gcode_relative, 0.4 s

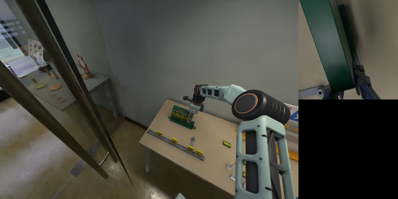R 555 351 879, 0 0 -100, 96 28 0, 15. Base. Camera -22 195 1575, 50 52 -69, 72 -70 0

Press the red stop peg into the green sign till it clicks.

G91 G1 X0.0 Y0.0 Z0.0 A0.0 B0.0 C0.0 S31.6
